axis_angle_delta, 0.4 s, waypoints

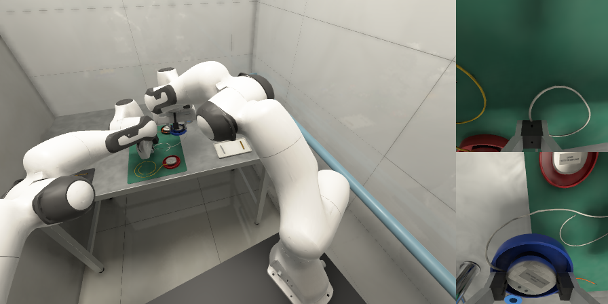R 773 -190 127, 0 0 -100, 24 97 0, 50. L 772 -41 35, 2 -15 -99, 94 -34 7, 0. Camera -89 -38 719, 66 -33 -67, -45 -89 0

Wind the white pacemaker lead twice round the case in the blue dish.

right position: 0.5 2.1 -3.8; rotation: 0.00 0.00 -1.00 37.3; gripper: 3.8
left position: 0.2 5.5 -0.2; rotation: 0.79 -0.07 -0.61 9.6
